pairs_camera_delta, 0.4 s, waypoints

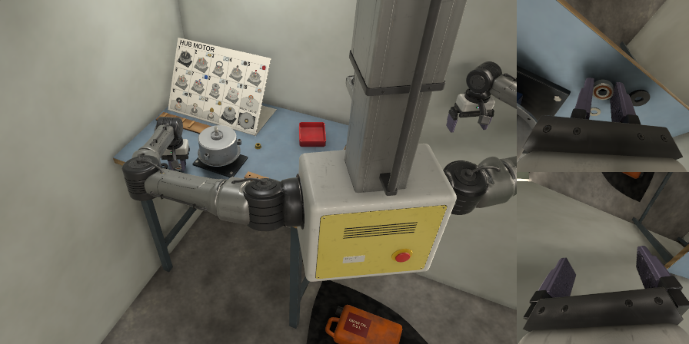R 659 -150 1412, 4 72 69, -100 8 -3, 94. L -292 -25 1630, 4 72 69, -100 2 4, 29. Base. Camera 1922, -4 -72 -69

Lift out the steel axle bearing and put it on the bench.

R: position x=+0 y=+0 z=+0 | L: position x=+0 y=+1 z=+2 rotation rx=+0.0 ry=+0.0 rz=-0.1 grip=-28 | base forward=+0 left=+0 turn_left=+0.0
